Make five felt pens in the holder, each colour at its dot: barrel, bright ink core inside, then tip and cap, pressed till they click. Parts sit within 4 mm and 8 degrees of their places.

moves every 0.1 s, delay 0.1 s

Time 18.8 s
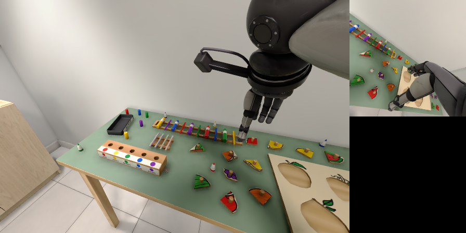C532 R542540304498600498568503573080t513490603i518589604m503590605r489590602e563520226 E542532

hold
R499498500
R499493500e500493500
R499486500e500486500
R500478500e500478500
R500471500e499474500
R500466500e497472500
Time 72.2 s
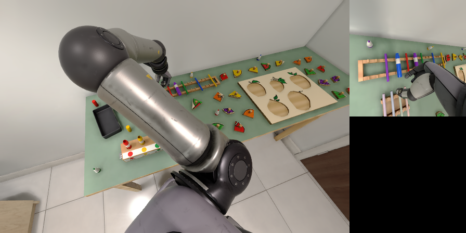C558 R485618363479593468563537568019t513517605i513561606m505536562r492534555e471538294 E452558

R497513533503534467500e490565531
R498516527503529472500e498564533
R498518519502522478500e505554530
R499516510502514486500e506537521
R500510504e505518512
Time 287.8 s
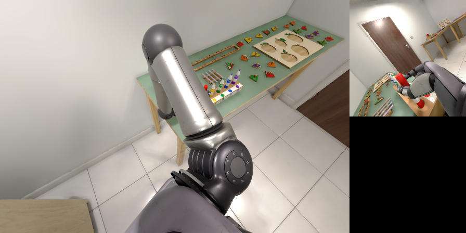C558 R537614354550503587587495450014t513521605i513558605m505538555r492535550e496544322 E452558

Rm500499503r500499505
R500498499m500500502
R497494494m500500502r500500502e503495499
R495488490
R495479490m500500502r500500501
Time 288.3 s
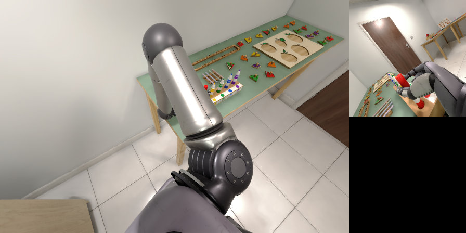C558 R536612353550503587587495450014t513520605i513558605m505537560r492534555e496542322 E452558

R497471494m500500502
R499469497
R500472499
R500482499e507485493
R499490499m500499501
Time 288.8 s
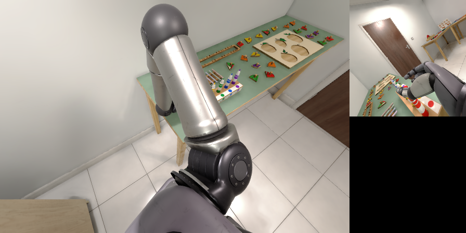C558 R536602352550503587587495450014t513520605i513558605m505537562r492534555e498532317 E452558

hold
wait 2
Ri500501500
Rt500497500i500505501m500500503
Rt500488501i502515502m499505519
Rt500477500i504524500m498524537
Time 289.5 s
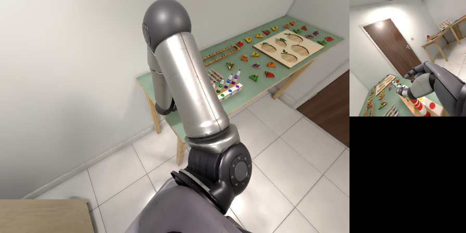C558 R535601352550503587587495450021t513517605i513565607m506536569r492534555e499532317 E452558

Rt500474498i505524497m498542536
Rt500480498i505516497m500544523
Rm502532506
Rm502516500
Ri501500500
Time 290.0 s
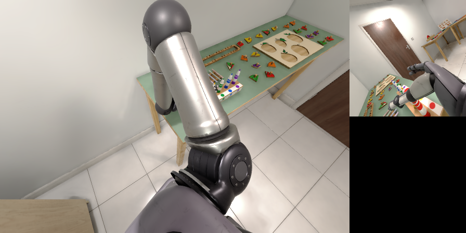C558 R535601352550503587587495450080t513490603i519589604m505587605r492534555e499532317 E452558

R500498499t500508501i501496501m501496500
R500490499501501501500t500509501i500496501
R500481500502503503500t500508501i500493501m500495500
R499478501505511510500t500505500i500494500m500495500
R498481501508520517500t500505500m500495500e527478493
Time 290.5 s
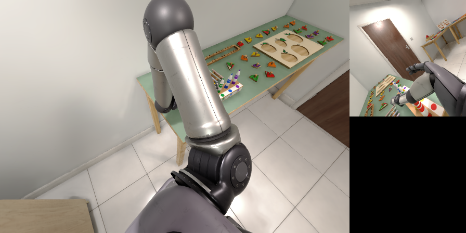C558 R536597352553503585585499447070t513499605i520581606m505582605r492534555e501527314 E452558

R497487502511528524500t500505500i500496500m500495500e535482498
R497491503512532528500t500506500i500495500m500495500
R498493504514534530500t500505500i500495500m500495500
R498494504514535531500t500505500i500496500m500495500
R499495504514535531500t500504500i500495500m500495500
